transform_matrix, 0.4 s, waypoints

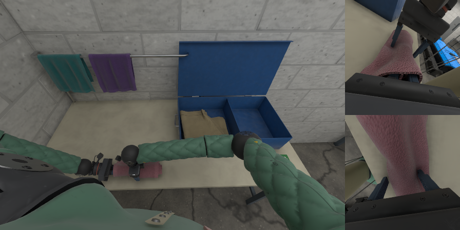R 350 318 23, 0 0 -100, 93 37 0, 80. L 321 393 33, 36 -88 -31, -87 -44 24, 16. Base. Head 20 49. Camera 133 37 860, 61 22 -76, 34 -94 0
right matrix: -0.373 0.928 -0.004 0.350 0.928 0.373 -0.001 0.318 0.000 -0.004 -1.000 0.023; gripper: 0.080
left matrix: 0.353 -0.865 0.357 0.321 -0.184 -0.438 -0.880 0.393 0.918 0.244 -0.314 0.033; gripper: 0.016
base: 0.000 0.000 0.000
head: 0.351 0.851

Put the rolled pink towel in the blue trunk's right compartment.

right matrix: -0.374 0.928 -0.003 0.350 0.928 0.374 0.000 0.318 0.001 -0.002 -1.000 0.017
left matrix: 0.349 -0.866 0.358 0.321 -0.186 -0.438 -0.880 0.393 0.918 0.241 -0.314 0.033; gripper: 0.015
head: 0.343 0.849
